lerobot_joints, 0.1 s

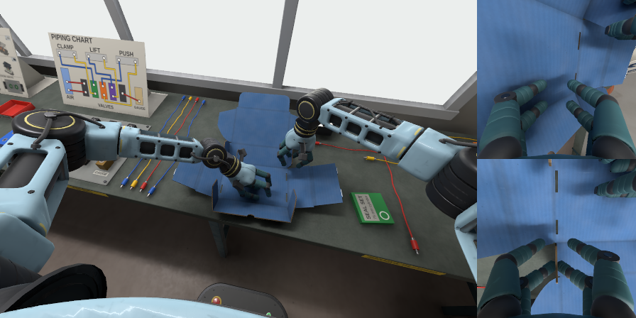R joints 82 20 -92 70 85 -80 -43, 552 -82 70, 1 4 -100, -5 100 4, 32, tips 19 -24 131, 19 24 131, -19 7 126, -19 -7 127. L joints 81 39 -111 101 -75 29 -41, 440 0 29, 4 -67 -75, 3 -74 67, 29, tips 19 23 131, 19 -22 130, -19 -22 130, -19 24 131. Torso joints 664. Base. Head 11 52. Camera 126 15 577, 61 12 -78, 20 -98 0
{"right_j1.pos": 81.7, "right_j2.pos": 20.3, "right_j3.pos": -92.1, "right_j4.pos": 70.0, "right_j5.pos": 85.4, "right_j6.pos": -80.4, "right_j7.pos": -42.6, "right_grip.pos": 28, "right_thumb_x.pos": 18.7, "right_thumb_y.pos": -23.8, "right_thumb_z.pos": 130.8, "right_index_x.pos": 18.6, "right_index_y.pos": 23.9, "right_index_z.pos": 131.0, "right_middle_x.pos": -18.6, "right_middle_y.pos": 6.6, "right_middle_z.pos": 126.2, "right_ring_x.pos": -18.6, "right_ring_y.pos": -7.0, "right_ring_z.pos": 126.5, "left_j1.pos": 80.8, "left_j2.pos": 38.9, "left_j3.pos": -110.8, "left_j4.pos": 101.2, "left_j5.pos": -74.8, "left_j6.pos": 28.6, "left_j7.pos": -41.3, "left_grip.pos": 26, "left_thumb_x.pos": 18.7, "left_thumb_y.pos": 23.4, "left_thumb_z.pos": 130.6, "left_index_x.pos": 18.6, "left_index_y.pos": -21.9, "left_index_z.pos": 130.4, "left_middle_x.pos": -18.6, "left_middle_y.pos": -21.8, "left_middle_z.pos": 130.2, "left_ring_x.pos": -18.6, "left_ring_y.pos": 23.6, "left_ring_z.pos": 130.6, "t1.pos": 663.8, "forward.pos": 0.0, "left.pos": 0.0, "turn_left.pos": 0.0, "pan.pos": 11.3, "tilt.pos": 51.6}

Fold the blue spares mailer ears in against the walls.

{"right_j1.pos": 82.1, "right_j2.pos": 23.4, "right_j3.pos": -93.3, "right_j4.pos": 76.8, "right_j5.pos": 85.8, "right_j6.pos": -80.1, "right_j7.pos": -38.9, "right_grip.pos": 28, "right_thumb_x.pos": 18.7, "right_thumb_y.pos": -24.0, "right_thumb_z.pos": 130.9, "right_index_x.pos": 18.6, "right_index_y.pos": 23.5, "right_index_z.pos": 131.3, "right_middle_x.pos": -18.6, "right_middle_y.pos": -7.1, "right_middle_z.pos": 117.7, "right_ring_x.pos": -18.6, "right_ring_y.pos": 6.8, "right_ring_z.pos": 118.0, "left_j1.pos": 79.8, "left_j2.pos": 38.4, "left_j3.pos": -111.0, "left_j4.pos": 100.4, "left_j5.pos": -74.7, "left_j6.pos": 28.2, "left_j7.pos": -42.1, "left_grip.pos": 46, "left_thumb_x.pos": 18.7, "left_thumb_y.pos": 23.6, "left_thumb_z.pos": 130.4, "left_index_x.pos": 18.6, "left_index_y.pos": -44.9, "left_index_z.pos": 133.4, "left_middle_x.pos": -18.6, "left_middle_y.pos": -45.8, "left_middle_z.pos": 133.1, "left_ring_x.pos": -18.6, "left_ring_y.pos": 23.6, "left_ring_z.pos": 130.4, "t1.pos": 663.2, "forward.pos": -0.1, "left.pos": 0.1, "turn_left.pos": 0.0, "pan.pos": 11.3, "tilt.pos": 51.6}
